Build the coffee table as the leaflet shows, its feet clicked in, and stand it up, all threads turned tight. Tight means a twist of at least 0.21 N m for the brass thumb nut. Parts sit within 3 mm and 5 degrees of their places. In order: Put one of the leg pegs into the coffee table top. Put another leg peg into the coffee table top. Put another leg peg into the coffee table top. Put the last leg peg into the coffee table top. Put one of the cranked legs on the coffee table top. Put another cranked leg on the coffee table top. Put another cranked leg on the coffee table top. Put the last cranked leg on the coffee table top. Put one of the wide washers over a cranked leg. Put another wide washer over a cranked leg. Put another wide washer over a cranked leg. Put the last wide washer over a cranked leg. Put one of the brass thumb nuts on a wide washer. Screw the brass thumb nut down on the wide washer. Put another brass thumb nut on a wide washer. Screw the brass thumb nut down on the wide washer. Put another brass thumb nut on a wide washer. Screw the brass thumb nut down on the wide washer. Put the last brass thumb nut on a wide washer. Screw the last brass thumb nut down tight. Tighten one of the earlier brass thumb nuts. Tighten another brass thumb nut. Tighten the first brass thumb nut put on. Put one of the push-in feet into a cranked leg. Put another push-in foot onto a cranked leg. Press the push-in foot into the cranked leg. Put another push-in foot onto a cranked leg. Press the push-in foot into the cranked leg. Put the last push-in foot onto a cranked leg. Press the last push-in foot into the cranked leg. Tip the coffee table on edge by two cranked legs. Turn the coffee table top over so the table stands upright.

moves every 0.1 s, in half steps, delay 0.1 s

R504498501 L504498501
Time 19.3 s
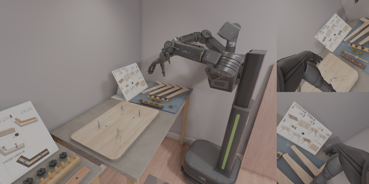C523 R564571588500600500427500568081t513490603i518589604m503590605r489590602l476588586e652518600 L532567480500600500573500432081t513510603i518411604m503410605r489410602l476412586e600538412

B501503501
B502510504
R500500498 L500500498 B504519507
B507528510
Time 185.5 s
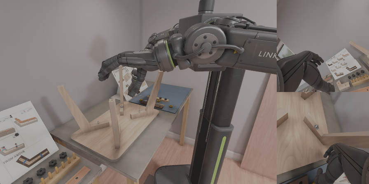C523 R494626529534592517407536493021t513516590i514562591m505537562r492534555l482533550e534522555 L486532335450585513582552478067t512501605i517421606m503421605r489421602l477420590e597518310

R525536649489504532500
R527526614490504527500
R521516572492502519500
R511508543496502511500
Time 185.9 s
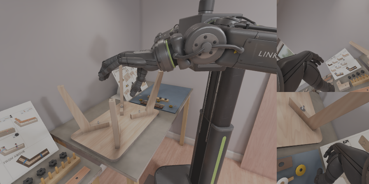C523 R498632553519598510402520494021t513516590i514562591m505537562r492534555l482533550e546522559 L487532335449585513582552478067t512501605i517421606m503421605r489421602l477420590e597518310

R504504529496500509500
R500502527496500509500
R501502525496500509500
R499504522496502509500
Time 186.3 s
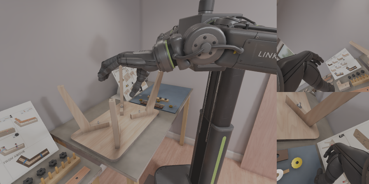C523 R499633558513599507401513494021t513516590i514562591m505537562r492534555l482533550e551522560 L486532335450585513582552478067t512501605i517421606m503421605r489421602l477420590e597518310

R498504520496502509500
R495506515494500509500
R496510518494500509500
R501516525496500507500
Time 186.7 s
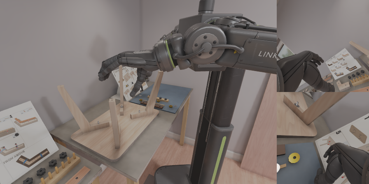C523 R501635563507600504400507493021t513516590i514562591m505537562r492534555l482533550e556525561 L486532335450585513582552478067t512501605i517421606m503421605r489421602l477420590e597518310

R508518537498502508500e581564485
R513520544498504508500e585572475
R519522547498504508500e582578469
R519522545498504510500
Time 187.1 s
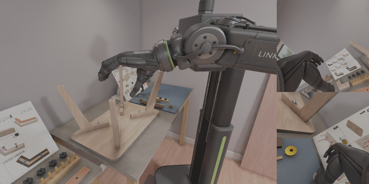C523 R503637569503600501400503494021t513516590i514562591m505537562r492534555l482533550e566534559 L486532335450585513582552478067t512501605i517421606m503421605r489421602l477420590e597518310

R514530532498504508500
R505538515
R498536502
hold
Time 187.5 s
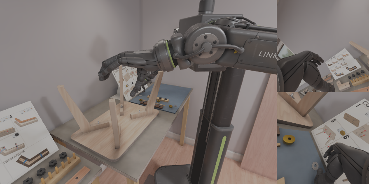C523 R506643575499600500400499496021t513516590i514562591m505537562r492534555l482533550e573545554 L487532335449585513582552478067t512501605i517421606m503421605r489421602l477420590e597518310

hold
hold
R497500497
hold
R497502497
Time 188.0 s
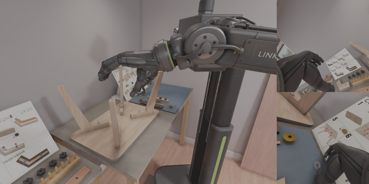C523 R505644575498600500400498496021t513516590i514562591m505537562r492534555l482533550e573548552 L486532335450585513582552478067t512501605i517421606m503421605r489421602l477420590e597518310

R497506495
R497510495
R497512493
R499512494
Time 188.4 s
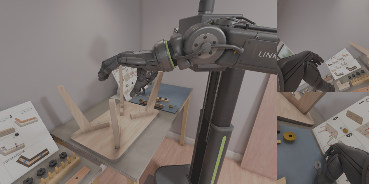C523 R505646575498600500400498496021t513516590i514562591m505537562r492534555l482533550e572550551 L486532335450585513582552478067t512501605i517421606m503421605r489421602l477420590e597518310

R499514494
R499514496
R497514497500500500500
R495514497
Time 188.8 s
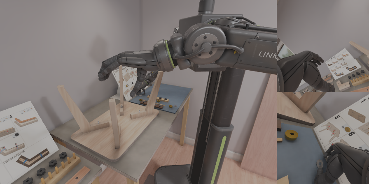C523 R506648575498600500400498496021t513516590i514562591m505537562r492534555l482533550e572552550 L486532335450585513582552478067t512501605i517421606m503421605r489421602l477420590e597518310

R497514497
R497512495
R497512495
R497512495
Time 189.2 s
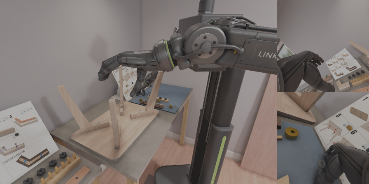C523 R505650575498600500400498496021t513516590i514562591m505537562r492534555l482533550e571554548 L486532335450585513582552478067t512501605i517421606m503421605r489421602l477420590e597518310

R499498496
Ri500501501
L495504497
R497500497
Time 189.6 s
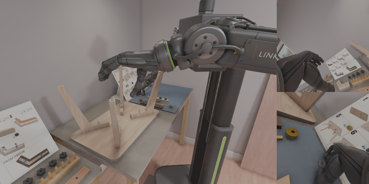C523 R506650575498600500400498496021t513516590i514562591m505537562r492534555l482533550e571554548 L486532335450585513582552478067t512501605i517421606m503421605r489421602l477420590e597518309

hold
hold
Rt500505500i500496500
Rt501505500i501495500
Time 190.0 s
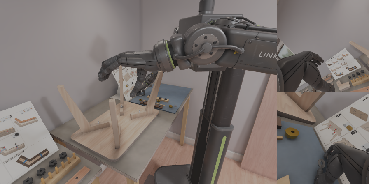C523 R506650575498600500400498496021t513516590i514563592m505537562r492534555l482533550e571554548 L486532335450585513582552478067t512501605i517421606m503421605r489421602l477420590e597518310

Ri501495500
Rt501502500i501495500
Rt500502500i500495500
Rt500502500i500495500
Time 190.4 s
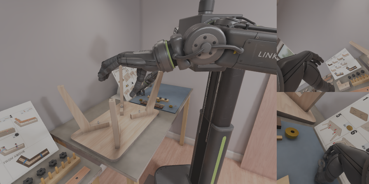C523 R506650575498600500400498496013t514521590i515556591m505537562r492534555l482533550e571554548 L486532335450585513582552478067t512501605i517421606m503421605r489421602l477420590e597518310

Rt500503500i500495500
Rt500503500i500495500
Rt500500499i500499499
R498502498t500503498i501497498m500500498r500500499l500500499
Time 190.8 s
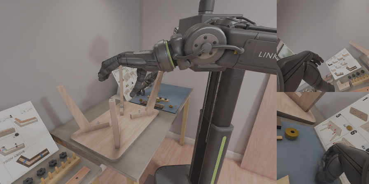C523 R506650575498600500400498496010t514522591i515553592m505537562r492534555l482533550e571554548 L486532335450585513582552478067t512501605i517421606m503421605r489421602l477420590e597518310

Rt500504498i501496497m500500497r500500497l501500498
R497502497i501495498
Rm500500497l501500498
Rr500500498l500500498
Rm500500497r500500498l500500498
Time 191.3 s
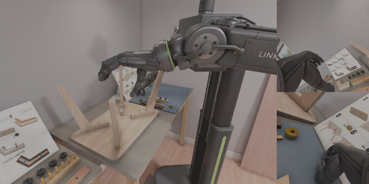C523 R506650575498600500400498496010t515523590i515553592m505537558r492534552l483533548e571554548 L486532335449585513582552478067t512501605i517421606m503421605r489421602l477420590e597518310

hold
Rm500500497r500500498l500500498
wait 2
R497482497
R497462495
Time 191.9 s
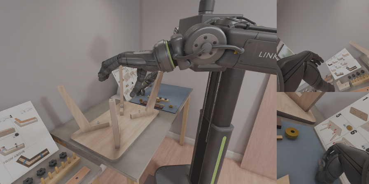C523 R506650575498600500400498496010t515523591i515553592m505537555r492534549l482533545e571554548 L486532335450585513582552478067t512501605i517421606m503421605r489421602l477420590e597518310

R495440487r500501499l500501499
R491430465
R476436419498498498500
R460452371495498497500
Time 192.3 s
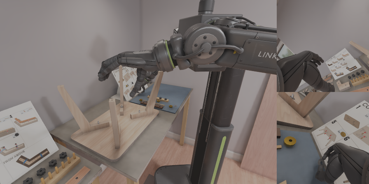C523 R505640572498600500400498496009t515523591i515553592m505537554r492534549l482534544e574544554 L486532335449585513582552478067t512501605i517421606m503421605r489421602l477420590e597518310

R453464347493498496500
R457466348493502494500e437440517
R459466350495504493500e454466506
R463466349496504491500e469492500
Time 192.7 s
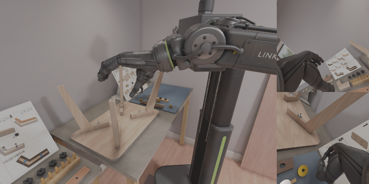C523 R499632545500600497400500496009t515523591i515553592m505537554r492534548l482534544e560528561 L486532335450585513583552478067t512501605i517421606m503421605r489421602l477420590e597518310

R460466352496502491500
R454468353496502491500
R444470353497502493500
R436470353497504495500
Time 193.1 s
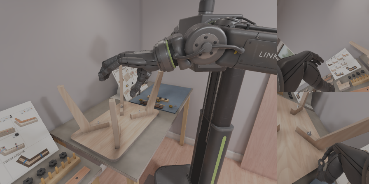C523 R493626523504600496400504498009t515523591i515553592m505537554r492534548l482534544e556531559 L487532335449585513582552478067t512501605i517421606m503421605r489421602l477420590e597518310

R429472356499506496500
R422476358498508498500
R417482363500510498500e435570439
R410486366500510500500
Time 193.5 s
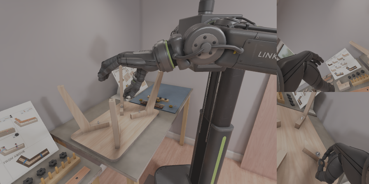C523 R481621499507600494400507502009t515523591i515553592m505537554r492534548l482534544e547544552 L486532335450585513582552478067t512501605i517421606m503421605r489421602l477420590e597518310

R403492371502512502500
R398500374503512503500
R396506377505514503500
R393512381505516505500
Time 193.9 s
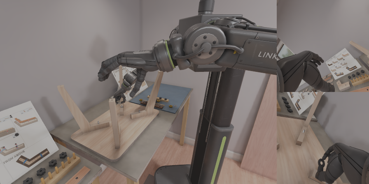C523 R462620474506600496401506510009t515523591i515553592m505537554r492534548l482534544e529560529 L486532335450585513582552478067t512501605i517421606m503421605r489421602l477420590e597518310

R390520382505518507500e427524372
R387526388507518508500
R391536397507518508500
R403546408507516508500e450488362
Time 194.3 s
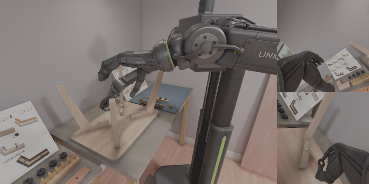C523 R446623457503600498402503519009t515523591i515553592m505537554r492534548l482534544e518563510 L486532335450585513582552478067t512501605i517421606m503421605r489421602l477420590e597518310

R432554436e467486397
R459554464
R480542489
R490526498
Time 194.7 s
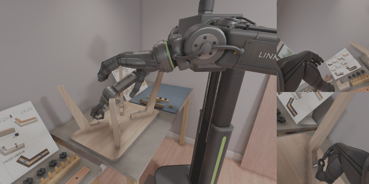C523 R435631447501600500403501524009t515523591i515553592m505537554r492534548l482534544e510560484 L486532335450585513582552478067t512501605i517421606m503421605r489421602l477420590e597518310

hold
hold
hold
R494512499500502500500
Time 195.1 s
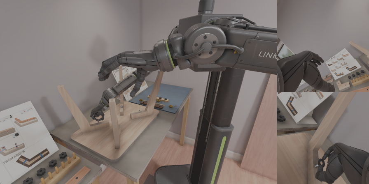C523 R435632447500600500403500524009t515523591i515553592m505537554r492534548l482534544e510560484 L486532335450585513582552478067t512501605i517421606m503421605r489421602l477420590e597518310

R494516499
R492516498
R493514496
R493514496
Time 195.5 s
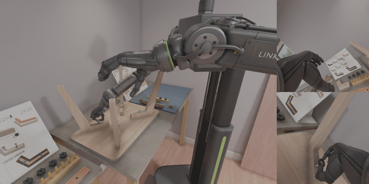C523 R435633447500600500403500525009t515523591i515553592m505537554r492534548l482534544e511561483 L486532335450585513582552478067t512501605i517421606m503421605r489421602l477420590e597518310

R495514497
R495514497
R495514497
hold
